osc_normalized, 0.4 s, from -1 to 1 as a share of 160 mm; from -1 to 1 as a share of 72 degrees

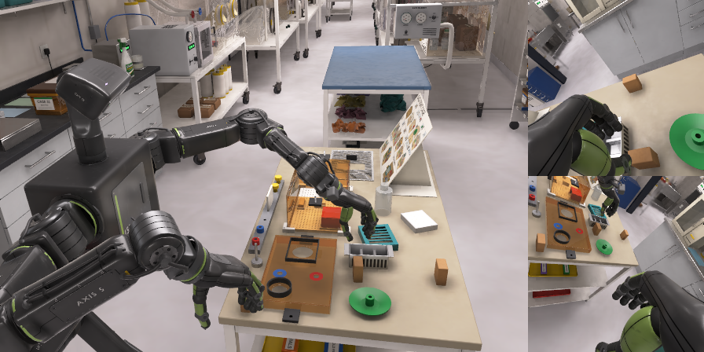R 409 -309 1113, 0 0 -100, 64 76 0, 63, tips 15 8 125, 21 86 126, 4 86 126, -13 86 122, -28 88 109. L 629 186 960, 9 -8 -99, -93 -36 -6, 34, tips 15 -23 124, 21 -71 125, 4 -73 125, -12 -74 122, -27 -75 109. Base. Camera 620 -908 1665, -19 88 -44, 98 19 -5

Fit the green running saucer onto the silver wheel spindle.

[0.000, -0.003, -0.001, 0.000, 0.000, 0.000, -0.31, 0.000, 0.000, 0.000, 0.000, 0.000, 0.000, 0.000, 0.000, 0.000, 0.000, 0.000, 0.000, 0.000, 0.000, 0.000, 0.157, -0.534, -0.329, 0.072, 0.042, -0.312, 0.22, -0.006, 0.059, 0.008, 0.000, -0.038, 0.002, 0.000, -0.012, 0.002, 0.000, 0.000, 0.000, 0.000, 0.000, 0.000, 0.000, 0.000, 0.000]
